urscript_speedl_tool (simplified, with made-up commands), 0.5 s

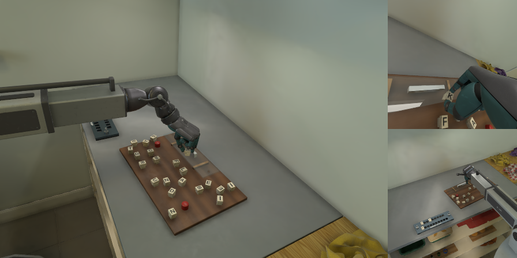R 15 580 766, 0 100 -1, 99 -1 -13, 2, tips 15 31 122, 15 64 122, 7 32 73, -8 28 67, -17 31 57. Base. Camera 654, 3 54 84, 100 -6 0

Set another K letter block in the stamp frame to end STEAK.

speedl(in_tool([0.146, -0.248, -0.001, -0.01, 0.00, -0.38]), a=5)
rq_move(255)
set_thumb([0.000, 0.000, 0.000])
set_index([0.000, 0.000, 0.000])
set_middle([0.000, 0.000, -0.006])
set_ring([0.000, 0.000, -0.004])
set_little([0.000, 0.000, 0.000])
set_base([0.000, 0.000, 0.000])
